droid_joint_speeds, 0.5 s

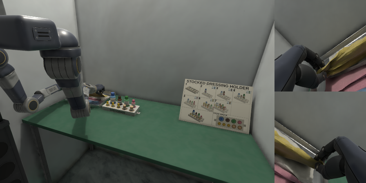R joints -28 34 -6 53 -56 -37 66, 676 37 69, 53 -1 -84, 84 -1 53, 0, tips 15 42 123, 24 53 126, 6 57 123, -10 43 56, -22 41 51. L joints 0 22 11 68 23 -22 -29, 679 247 56, 54 0 -84, -84 1 -54, 0, tips 17 -39 123, 24 -55 125, 6 -53 124, -10 -43 56, -22 -42 51. Torso joints 599. Base. Camera -318 -623 541, 89 29 -36, 32 -95 3

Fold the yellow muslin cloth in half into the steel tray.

[-0.05, -0.16, -0.01, 0.17, 0.04, -0.09, -0.03, 1.00, 0.000, 0.000, 0.000, 0.000, 0.000, 0.000, 0.000, 0.000, 0.000, 0.000, 0.000, 0.000, 0.000, 0.000, 0.000, -0.02, -0.17, 0.03, 0.21, -0.06, -0.11, 0.09, 1.00, 0.000, 0.000, 0.000, 0.000, 0.000, 0.000, 0.000, 0.000, 0.000, 0.000, 0.000, 0.000, 0.000, 0.000, 0.000, 0.000, 0.000, 0.000, 0.000]
